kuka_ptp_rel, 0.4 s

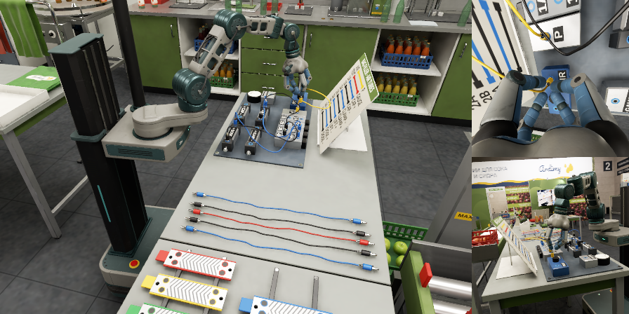R joints -23 -23 35 75 26 59 -99, 618 355 955, 25 -6 -97, -50 85 -18, 18, tips 0 -24 155, 13 0 153, 0 14 153, -21 0 155. Torso joints 567. Base. Camera 572 -1043 1584, -14 80 -59, 99 17 -1

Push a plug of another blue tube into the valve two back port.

PTP_REL {A1 -2.31, A2 2.77, A3 -9.86, A4 -0.28, A5 15.60, A6 8.52, A7 -12.53}
GRIP(32.0)
SET_thumb({thumb_x 0.0, thumb_y -2.2, thumb_z 2.0})
SET_index({index_x 12.4, index_y 0.0, index_z 4.5})
SET_middle({middle_x 0.0, middle_y 11.3, middle_z 4.5})
SET_ring({ring_x -4.5, ring_y 0.0, ring_z 2.5})
